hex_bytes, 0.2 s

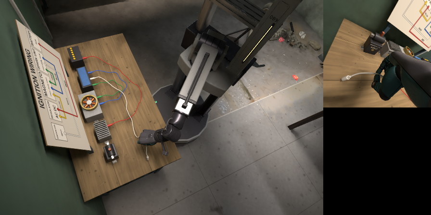R 63 1095 264, 2 100 -1, -99 2 10, 0, tips 18 40 104, 20 51 102, 7 32 70, -8 29 64, -17 31 56. Base. Camera 2019, 13 91 40, 99 -14 0

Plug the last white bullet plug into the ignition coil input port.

6FA85C8C68047F8919FFF800800800800800800800800800800800800800800800800800800
